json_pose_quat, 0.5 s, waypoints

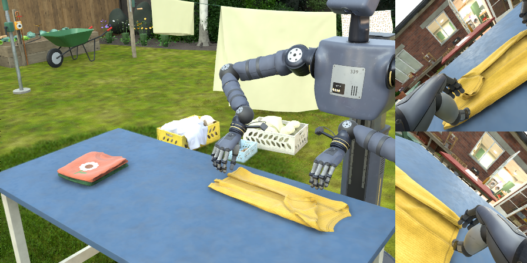R 468 -288 58, 20 1 -98, 98 7 20, 37, tips 15 21 124, 21 73 125, 4 72 125, -13 73 122, -28 75 109. L 387 46 65, 30 -2 -95, -95 5 -30, 37, tips 15 -21 124, 21 -73 125, 4 -73 125, -12 -73 121, -27 -75 109. Base. Camera 1638 676 785, -68 -64 -35, -68 74 -4
{"right": {"position": [0.468, -0.288, 0.058], "rotation": [0.071, 0.679, 0.727, 0.073], "gripper": 0.037, "thumb": [0.015, 0.021, 0.124], "index": [0.021, 0.073, 0.125], "middle": [0.004, 0.072, 0.125], "ring": [-0.013, 0.073, 0.122], "little": [-0.028, 0.075, 0.109]}, "left": {"position": [0.387, 0.046, 0.065], "rotation": [0.104, -0.680, 0.718, -0.109], "gripper": 0.037, "thumb": [0.015, -0.021, 0.124], "index": [0.021, -0.073, 0.125], "middle": [0.004, -0.073, 0.125], "ring": [-0.012, -0.073, 0.121], "little": [-0.027, -0.075, 0.109]}, "base": [0.000, 0.000, 0.000]}

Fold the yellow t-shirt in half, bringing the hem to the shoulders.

{"right": {"position": [0.509, -0.303, 0.082], "rotation": [0.037, 0.435, 0.897, 0.073], "index": [0.021, 0.073, 0.126], "ring": [-0.012, 0.073, 0.121]}, "left": {"position": [0.390, -0.068, 0.098], "rotation": [0.041, -0.461, 0.883, -0.076], "little": [-0.028, -0.074, 0.110]}, "base": [0.000, 0.000, 0.001]}
